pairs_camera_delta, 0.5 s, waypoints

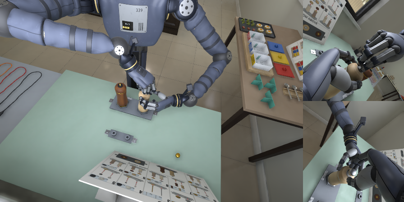R -31 -53 663, -10 55 83, 93 34 -11, 24, tips 14 27 124, 23 66 125, 7 67 126, -10 41 66, -22 40 58. L -30 -28 692, -87 -45 21, 49 -70 52, 47, tips 14 -15 124, 24 -76 125, 6 -77 125, -10 -43 56, -22 -42 51. Base. Camera 711, 9 -55 -83

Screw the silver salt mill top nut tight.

R: position x=+0 y=+1 z=-2 rotation rx=+3.9 ry=-20.9 rz=-32.3 grip=-1 thumb thumb_x=+0 thumb_y=+1 thumb_z=+0 index index_x=+0 index_y=+0 index_z=+0 middle middle_x=+0 middle_y=+0 middle_z=+0 ring ring_x=+0 ring_y=-1 ring_z=+0 little little_x=+1 little_y=-1 little_z=+1 | L: position x=+0 y=+0 z=+0 rotation rx=+0.0 ry=+0.1 rz=+0.0 grip=-14 thumb thumb_x=+1 thumb_y=-32 thumb_z=-8 index index_x=-2 index_y=+16 index_z=-3 middle middle_x=+0 middle_y=+17 middle_z=-5 ring ring_x=+0 ring_y=+0 ring_z=+0 little little_x=+0 little_y=+0 little_z=+0 | base forward=+0 left=+0 turn_left=+0.0
